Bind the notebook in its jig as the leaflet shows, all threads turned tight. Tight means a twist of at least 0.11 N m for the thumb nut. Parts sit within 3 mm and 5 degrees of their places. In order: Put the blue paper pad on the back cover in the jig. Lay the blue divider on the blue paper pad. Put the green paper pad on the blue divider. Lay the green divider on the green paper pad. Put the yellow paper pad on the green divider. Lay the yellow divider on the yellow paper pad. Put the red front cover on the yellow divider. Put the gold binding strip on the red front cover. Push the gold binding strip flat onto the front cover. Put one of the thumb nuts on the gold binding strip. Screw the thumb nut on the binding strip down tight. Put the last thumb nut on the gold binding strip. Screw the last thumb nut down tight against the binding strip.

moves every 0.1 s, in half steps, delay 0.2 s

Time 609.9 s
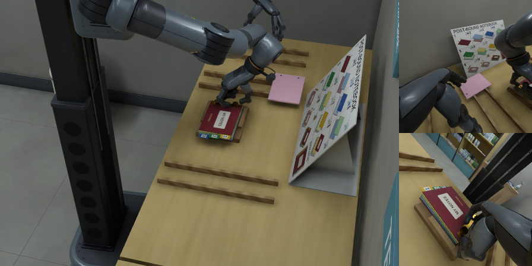C542 R517810628500600501400500494016t517524607i526568609m506544575r487540566e501714572 L544781685475588459410495544096t517512622i529395624m506393625r482393621e454714749

hold
hold
hold
hold
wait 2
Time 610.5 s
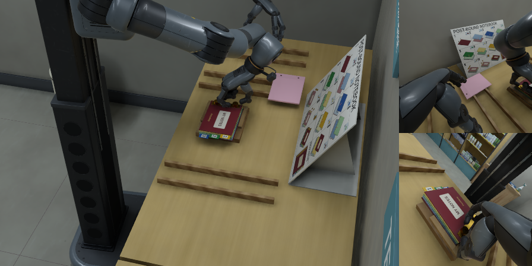C542 R517810627500600500400500493016t517524607i526568609m506544575r487540566e501715573 L544781685475588459410495544096t517512622i529395624m506393625r482393621e454714749

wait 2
Rt501502500i500499499
Ri500497499
Rt500501500i500498500
Rt500506500i500496500
Rt500509500i500496500
R498498500t500503500i500495500
Rt500499500i500495500
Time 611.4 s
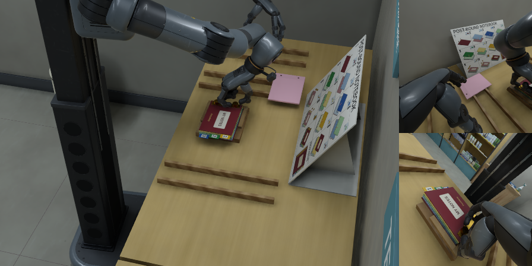C542 R517810627500600500400500493008t517529608i526564609m506544575r487540566e501715572 L544781685475588459410495544096t517512622i529395624m506393625r482393621e454714749

R498500500t500496499i500501500
Rt500500499i500499499m500500499r500500499
Rt501505498i500495498m500500497r500500497
Rt501508498i499493497
Rm500500497r500500497
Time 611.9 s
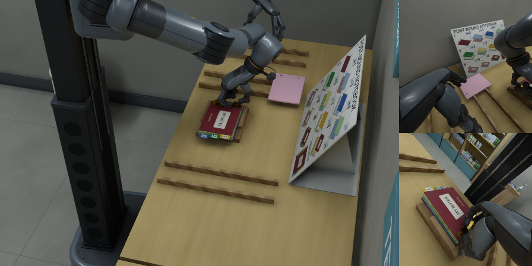C542 R517810627500600500400500493007t517529607i525560608m506544574r487541565e501714572 L544781685475588459410495544096t517512622i529395624m506393625r482393621e454714749

R500500500500502500500t501507498i500494497m500500497r500500497
R500500500500524500500m500500497
R502500500502550500500m500500497r500500497e499498460
R502502500502576500500i499493497m500500497
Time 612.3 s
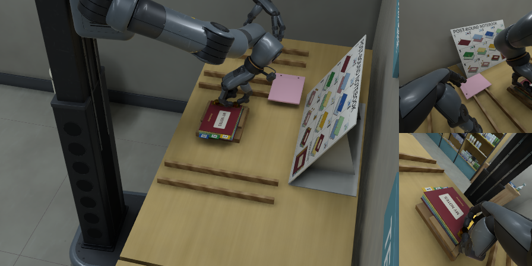C542 R517810628500600500400500501004t517531607i525559608m506544570r487541561e501715571 L544781685475588459410495544096t517512622i529395624m506393625r482393621e454714749

R504502500502594500500t501507498m500500497r500501497
R504502498502602500500e481496409
R504502498502602500500m500500497r500501498
R504502496500598500500
